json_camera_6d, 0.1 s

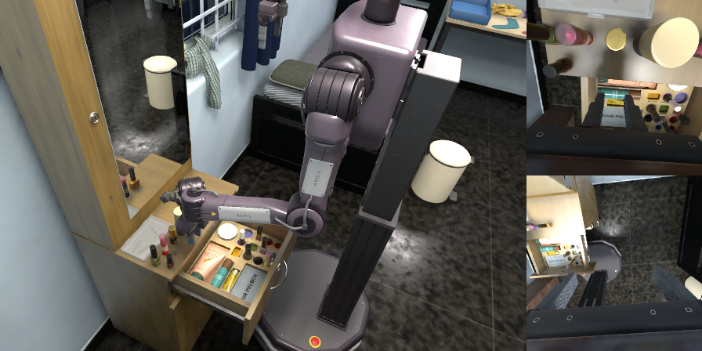R 21 -443 1193, -8 73 68, 41 -60 69, 110. L -215 192 1158, -8 73 68, 41 -60 69, 28. Base. Camera 1730, 8 -73 -68
{"right": {"position": [0.021, -0.443, 1.193], "rotation": [-0.909, -0.333, 0.251, 0.409, -0.599, 0.688], "gripper": 0.110}, "left": {"position": [-0.215, 0.192, 1.158], "rotation": [-0.911, -0.330, 0.249, 0.406, -0.597, 0.692], "gripper": 0.028}, "base": [0.000, 0.000, 0.000]}

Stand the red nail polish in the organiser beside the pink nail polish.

{"right": {"position": [0.020, -0.443, 1.193], "rotation": [-0.909, -0.334, 0.250, 0.410, -0.599, 0.688], "gripper": 0.110}, "left": {"position": [-0.249, 0.206, 1.125], "rotation": [-0.911, -0.329, 0.249, 0.405, -0.597, 0.693], "gripper": 0.028}, "base": [0.000, 0.000, 0.000]}
